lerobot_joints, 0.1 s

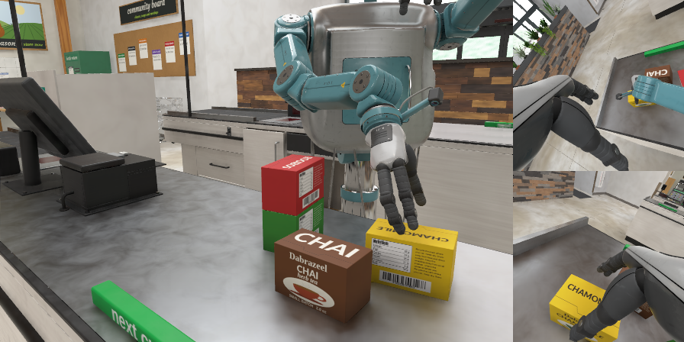R joints 60 6 -41 47 14 -58 72, 701 -139 116, 22 34 -91, 83 -56 0, 96, tips 15 -10 123, 21 100 126, 4 105 125. L joints 112 1 -75 81 -109 101 -105, 469 -56 440, 0 0 -100, -100 0 0, 96, tips 15 12 123, 21 -106 124, 4 -106 125. Torso joints 457. Camera 1228 -390 317, -97 3 -25, 4 100 -3
{"right_j1.pos": 60.1, "right_j2.pos": 6.5, "right_j3.pos": -41.2, "right_j4.pos": 47.1, "right_j5.pos": 14.0, "right_j6.pos": -57.6, "right_j7.pos": 71.8, "right_grip.pos": 100, "right_thumb_x.pos": 14.7, "right_thumb_y.pos": -10.0, "right_thumb_z.pos": 123.4, "right_index_x.pos": 21.2, "right_index_y.pos": 100.5, "right_index_z.pos": 125.9, "right_middle_x.pos": 4.2, "right_middle_y.pos": 104.5, "right_middle_z.pos": 125.5, "left_j1.pos": 112.3, "left_j2.pos": 1.2, "left_j3.pos": -75.1, "left_j4.pos": 80.7, "left_j5.pos": -109.3, "left_j6.pos": 100.9, "left_j7.pos": -104.6, "left_grip.pos": 100, "left_thumb_x.pos": 15.1, "left_thumb_y.pos": 11.9, "left_thumb_z.pos": 123.1, "left_index_x.pos": 21.2, "left_index_y.pos": -105.6, "left_index_z.pos": 124.2, "left_middle_x.pos": 4.1, "left_middle_y.pos": -106.2, "left_middle_z.pos": 125.3, "t1.pos": 456.8}

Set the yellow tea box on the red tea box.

{"right_j1.pos": 59.6, "right_j2.pos": 5.6, "right_j3.pos": -41.3, "right_j4.pos": 44.2, "right_j5.pos": 13.4, "right_j6.pos": -54.8, "right_j7.pos": 71.9, "right_grip.pos": 100, "right_thumb_x.pos": 14.8, "right_thumb_y.pos": -9.6, "right_thumb_z.pos": 123.8, "right_index_x.pos": 21.4, "right_index_y.pos": 103.7, "right_index_z.pos": 125.0, "right_middle_x.pos": 4.3, "right_middle_y.pos": 104.7, "right_middle_z.pos": 125.3, "left_j1.pos": 112.3, "left_j2.pos": 1.2, "left_j3.pos": -75.1, "left_j4.pos": 80.6, "left_j5.pos": -109.3, "left_j6.pos": 100.9, "left_j7.pos": -104.7, "left_grip.pos": 100, "left_thumb_x.pos": 15.1, "left_thumb_y.pos": 11.9, "left_thumb_z.pos": 123.1, "left_index_x.pos": 21.2, "left_index_y.pos": -105.6, "left_index_z.pos": 124.2, "left_middle_x.pos": 4.1, "left_middle_y.pos": -106.2, "left_middle_z.pos": 125.3, "t1.pos": 456.8}
